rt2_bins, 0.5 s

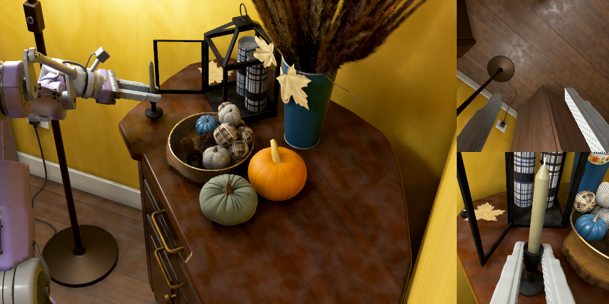R 445 -604 72, -12 -92 -38, -99 13 0, 21. L 531 -87 261, 0 0 -100, 0 100 0, 80. Camera -895 -207 1235, 66 -29 -70, -39 -92 2

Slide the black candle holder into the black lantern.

0 109 66 128 128 128 128 255 128 128 128 128 128 128 0
